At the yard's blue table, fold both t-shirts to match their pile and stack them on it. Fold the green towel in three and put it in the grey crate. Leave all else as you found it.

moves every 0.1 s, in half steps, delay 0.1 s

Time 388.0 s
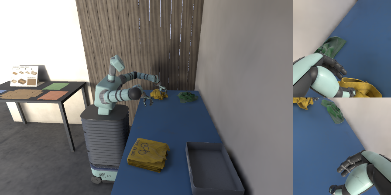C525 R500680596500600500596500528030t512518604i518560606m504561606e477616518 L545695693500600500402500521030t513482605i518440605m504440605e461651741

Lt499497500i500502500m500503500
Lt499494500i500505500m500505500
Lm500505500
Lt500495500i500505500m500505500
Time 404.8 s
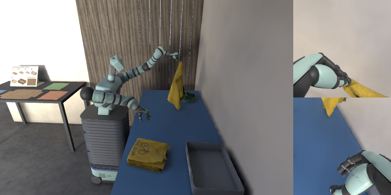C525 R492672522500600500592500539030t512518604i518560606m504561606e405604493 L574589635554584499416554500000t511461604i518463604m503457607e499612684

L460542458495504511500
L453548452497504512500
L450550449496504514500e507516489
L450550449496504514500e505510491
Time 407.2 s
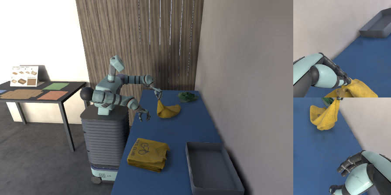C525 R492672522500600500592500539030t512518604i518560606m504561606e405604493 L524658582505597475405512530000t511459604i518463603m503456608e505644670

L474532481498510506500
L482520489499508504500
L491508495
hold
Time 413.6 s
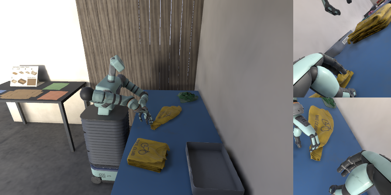C525 R492672522500600500592500539030t512518604i518560606m504561606e405604493 L502706559515590459444542571033t513484605i518438605m504438605e490687667

hold
Rt500499500i500501500 L491476510504496501500
L486454521508490502500
R499496502500502500500 L490446530512484503500e510480494
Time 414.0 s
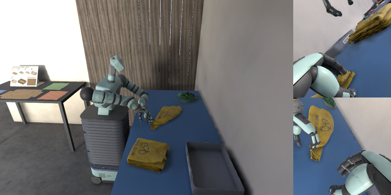C525 R492672522500600500592500539030t512518604i518560606m504561606e405604493 L501703560515591461442540571033t513484605i518438605m504438605e490686667

R499496504500508500500 L497444541514482504500
R500498506500514500500 L512448549511480505500
R504502509500516500500 L526456557509478505500
R507504512498518499500 L539460562509478505500
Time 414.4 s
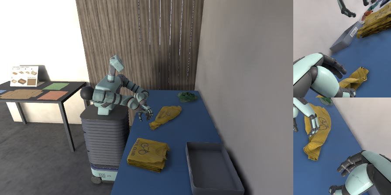C525 R493672522500600501595500532031t512518604i518561606m504561606e406602493 L502692570517594471431532565033t513484605i518438605m504438605e492682667

R508506515498518499500 L546464566511478507500
R510506517500518500500 L553466571511476507500
R511508520500518500500 L559468572509476505500e517470538
R513510522500518500500 L563472573509478505500
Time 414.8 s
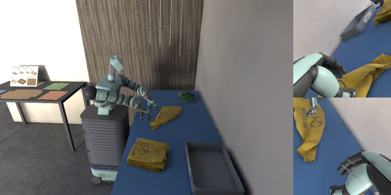C525 R495674525499600500598501521031t512518604i518561606m504561606e410602493 L512685583516597480421525556033t513484605i518438605m504438605e495679672

R514512525500518500500 L565476572509478505500
R514512525501520498500 L566480570509478505500
R513512520501520498500 L567486568509478505500
R512510518501520498500e551660464 L564490563509478505500
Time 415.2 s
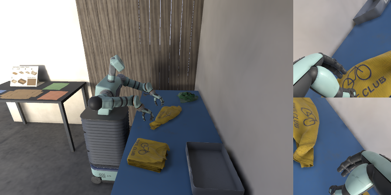C525 R499678530500600500600500504031t512518604i518561606m504561606e417617485 L528681600515598490411518541033t513484605i518438605m504438605e498672682

R512512524501520498500e557590495 L561494558507480504500e501490513
R513514528498520499500 L561498558505482505500e500488523
R512516530498520499500 L561504558501484504500
R513516528499522498500 L562508554501484502500
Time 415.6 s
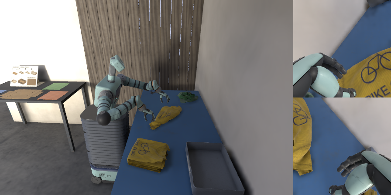C525 R503682535500600500599500489031t512518604i518561606m504561606e428642481 L543680613511599497405512528033t513484605i518438605m504438605e498669687

R513520528499522498500 L563514550501484502500
R515522529499522498500 L565518549501484502500
R514524531499522498500 L568522548499484502500
R515526535499522498500 L568526546499484502500
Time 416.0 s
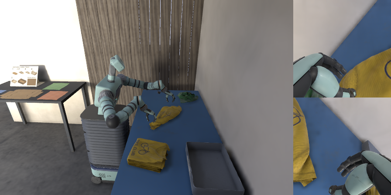C525 R506687541502600499596498472031t512518604i518561606m504561606e441650485 L558684624509600499402509517033t513484605i518438605m504438605e498668691

R515526535501522498500 L568532546501484502500
R515528535501522498500 L571536544501484502500
R515528535499520498500 L570538540499486502500
R512522530499516498500 L554530529499488502500
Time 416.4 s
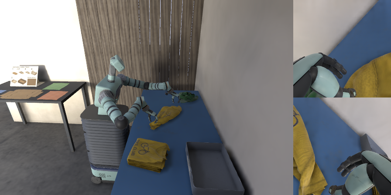C525 R510693548503600499591497458031t512518604i518561606m504561606e453658492 L572691632506600500400506506033t513484605i518438605m504438605e498667689

R506514522501510498500 L536520520500492500500
R501504511501506498500 L516508509501496498500
hold
hold
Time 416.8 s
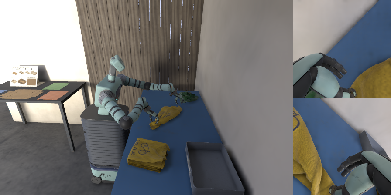C525 R512697552504600498587495450031t512518604i518561606m504561606e460661497 L581697637505600500400505499033t513484605i518438605m504438605e499666685

R498498501 L498498501
R498500501 L498500501
R498510501 L496510499
R498522501 L493522496
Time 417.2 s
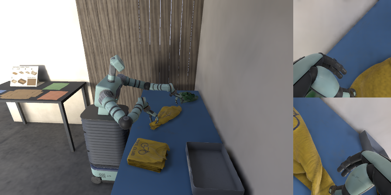C525 R512697552504600498587495450031t512518604i518561606m504561606e460661497 L581697637505600500400505499033t513484605i518438605m504438605e499667685

R496532499 L491532494
R496536499 L493536496
R496532501 L494530498
R498522501 L496522499
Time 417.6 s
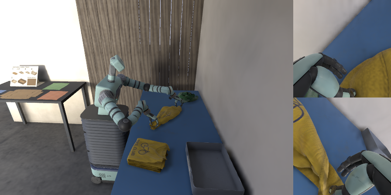C525 R512704552504600498587496450031t512518604i518561606m504561606e458666497 L580704636505600500400505499033t513484605i518438605m504438605e498670685

R498516501 L496516499
R498510501 L498512501
R498506501 L498506501
Lt499499500
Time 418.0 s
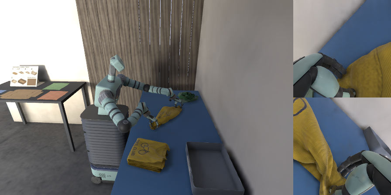C525 R512709552504600498587495450030t512518604i518561606m504561606e457669497 L580709636505600500400505500033t513484605i518438605m504438605e497672684

hold
Lt499500500
hold
hold
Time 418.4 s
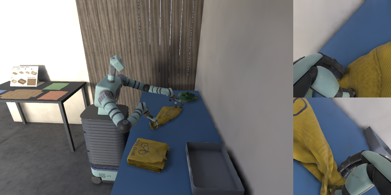C525 R512709552504600498587495450030t512518604i518561606m504561606e457669498 L580709636505600500400505499033t513483605i518438605m504438605e497672684

hold
Rt500504501i500494500m500494500 L498500501t500495500i500505500m500505500
R498500501
R495500503t500504500i500494499 L495500503m500505500
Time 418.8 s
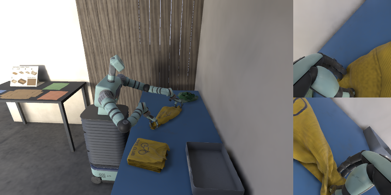C525 R512709552504600498587496450027t512519605i518559606m504558606e457669498 L580709636505600500400505500029t513482605i518440605m504440605e497672684

Rt500506500i499493500m500494500 Lt500495500i500505500m500505500
R498502501t500506500m500494500 L498500501m500505500
R496500501i500495500m500494500 Lt499496500i500505500m500505500
R496500501t501506500i500493500m500494500 L498500501t500495500i500505500m500505500
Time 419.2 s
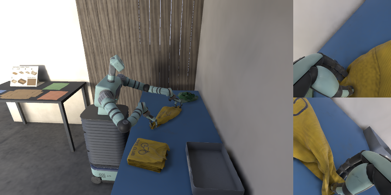C525 R511709553504600498587496450015t512524605i517552606m504551606e457669498 L579709636505600500400505499019t513478605i518445605m504446605e497672685

R498502501t500506499i500493499m500494499 L496500501i500505500m500505500
R497500503t500507499m500494499 Lt500495500i500505500m500505500
R495500503i500493499m500494499 L498500501t500494500i500505500m500505500
Rt501506500m500495500 L496500501i500506500m500505500
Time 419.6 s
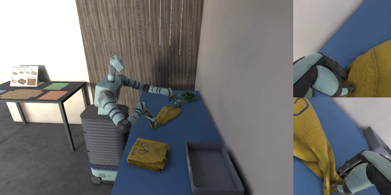C525 R511709553504600498587495450005t512528605i518546606m504545605e457669498 L579709636505600500400505499010t513474605i518451606m504451605e497672685

R496500501t501501500i500494499m500494500 Lt500494500i500506500m500505500
Ri500497499m500493499 Lt500493499i500506499m500506499
Rt502517494i499488495m500493496 Lt500493499i500507498m500506499
Rt503531486i497480490m501490493 Lt500492499i500506498m500506499
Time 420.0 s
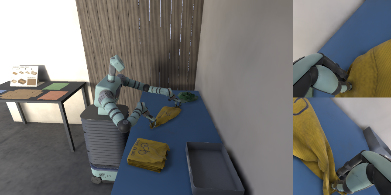C525 R510709553504600498587495450004t513527605i518544606m503542607e457669498 L578709636505600500400505500001t513470605i518456606m504456606e497673685

Rt505541478i496474485m501487491 Lt500497499m500506499
Lt500495499i499501500m500502499
Rt506539478m502487492 Lt501481493i498510496m501507496
Lt504468485i497519491m501510494
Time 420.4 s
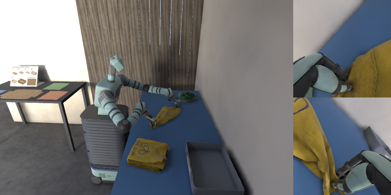C525 R510709553504600498587495450001t512529605i518543606m504543606e457669498 L578709636505600500400505499001t513471606i518457606m503458606e497673685

Rm500486491 Lt506460476i497525485m501514491
Ri496474485
Li497524486
Rm500485491
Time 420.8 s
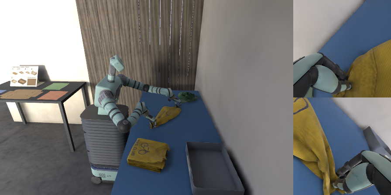C525 R510709553504600498587495450001t512529605i518543606m504543606e457669498 L578709636505600500400505499000t512469605i518458606m504458606e497673685

R499498502 L498496501t506461477
R499490502 L496488501
R499478502t506539478 L496478501
R501466502 L494466500
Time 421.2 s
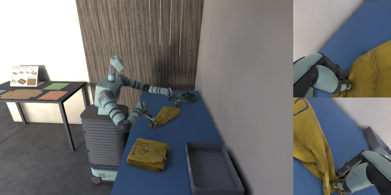C525 R511708553504600498587496450001t512529605i518543606m504543606e457669498 L578708636505600500400505500000t512469605i518457606m504458606e497673686

R501460504 L489458501
R501460504 L490458499e507480504
R501462504 L492464500
R499470502 L494472500
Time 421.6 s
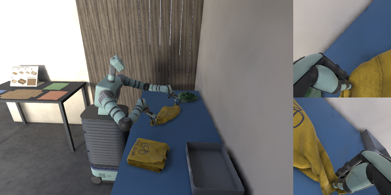C525 R511700554504600498587495450001t512529605i518543606m504543606e459664498 L577700635505600500400505500000t512469605i518457606m504458606e498670687

R499480502 L496480501
hold
hold
hold
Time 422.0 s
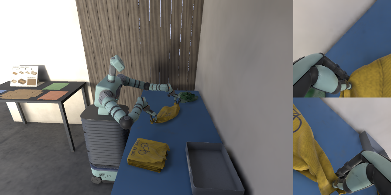C525 R512697554504600498587495450001t512529605i518543606m504543606e461661498 L576697635505600500400505499000t512469605i518457606m504458606e498668687

hold
L496496501
hold
L496498499
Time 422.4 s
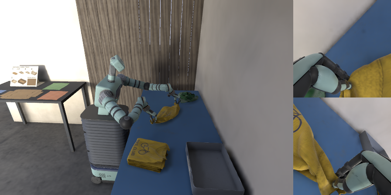C525 R512697554504600498587495450001t512529605i518543606m504543606e461661498 L576697635505600500400505500000t512469605i518457606m504458606e498668688

hold
hold
R498496501
L498496501
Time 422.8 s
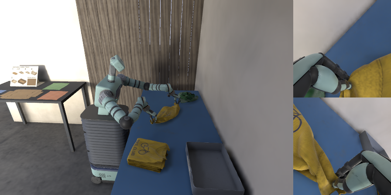C525 R512697554504600498587495450001t512529605i518543606m504543606e461661498 L576697635505600500400505500000t512469605i518457606m504458606e498668687

R501482498498502499500 L495482505501506498500
R504464493499504498500 L490464506499512496500
R509444490498508493500 L487446509497520495500
R514430487496510491500 L484430512496528493500
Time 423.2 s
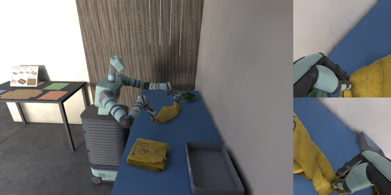C525 R512694553505600497586494449001t512529605i518543606m504543606e461659497 L575694636507600500400507504000t513469605i518457606m504458606e498667690

R517424484496510491500e512456501 L482422512496530491500
R519422482496510491500e510448503 L485422510496530491500
R521424483494508490500e506438500 L488424507496528491500
R521424483494506490500 L488424505497522489500
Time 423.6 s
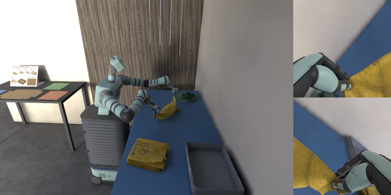C525 R517678549512599494581487443001t512529605i518543606m504543606e463647497 L573678638513599495404513525000t513469605i518457606m504458606e497663698

R524424482495496488500 L487426503495512488500
R526422480493486488500 L489424503495502488500
R528424481493482488500 L490422499497496487500
R531424479493480488500 L490424499497494487500
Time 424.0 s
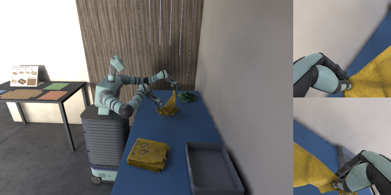C525 R524659544521597490582477447001t512529605i518543606m504543606e462638496 L571660638522597490409524534000t513469605i518457606m504458606e497657701

R532426480491480487500e499514498 L490424499497494487500
R534426480492480485500e503516503 L489424501497494487500
R536426481494480486500e509518506 L491426502495494486500
R536426481493480488500e514518510 L492426500495494486500
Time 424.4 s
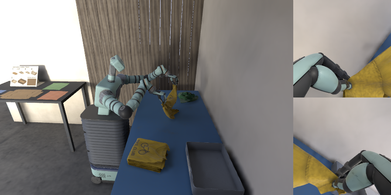C525 R532643539531594488586467462001t513529605i518543606m504543606e461639495 L569643638532594490410534529000t513469605i518457606m504458606e499650701

R538428481491482487500 L492428498497494487500
R538428481492482485500 L494428498498494485500
R538428483494484484500 L497430497498494485500
R538428483495486482500 L499428498498494483500
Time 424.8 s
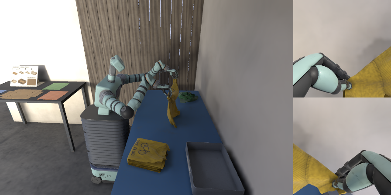C525 R540630535540591489587458475001t513529605i518543606m504543606e464641497 L569630638541590489413543525000t513469605i518457606m504458606e500644700

R540430484495488482500 L504430495498492483500
R542432482495488482500 L506430493498492483500
R544432483495488482500 L508432492498494483500
R544432483495488482500 L511434491498494483500
